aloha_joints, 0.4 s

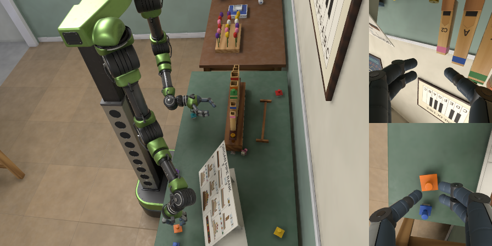R joints 54 6 75 -38 -96 -70, 250 -573 83, -1 1 -100, 96 29 0, 26, tips 0 -22 146, 12 21 147, -12 20 147. L joints -73 -24 89 -95 -84 27, 358 -1 240, 86 -51 5, 51 86 1, 43, tips 0 31 145, 12 -29 146, -12 -29 146. Torso joints 783. Base. Camera 583 -1117 1481, -21 62 -76, 98 16 -14
[-1.279, -0.425, 1.557, -1.667, -1.469, 0.476, 0.34, 0.000, 0.031, 0.145, 0.012, -0.029, 0.146, -0.012, -0.029, 0.146, 0.951, 0.103, 1.317, -0.657, -1.667, -1.228, 0.20, 0.000, -0.022, 0.146, 0.012, 0.021, 0.147, -0.012, 0.020, 0.147, 0.783, 0.000, 0.000, 0.000]

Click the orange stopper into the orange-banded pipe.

[-1.280, -0.424, 1.556, -1.667, -1.469, 0.476, 0.35, 0.000, 0.031, 0.145, 0.012, -0.029, 0.146, -0.012, -0.029, 0.146, 0.965, 0.115, 1.293, -0.656, -1.657, -1.206, 0.21, 0.000, -0.022, 0.146, 0.012, 0.021, 0.147, -0.012, 0.021, 0.147, 0.783, 0.000, 0.000, 0.000]
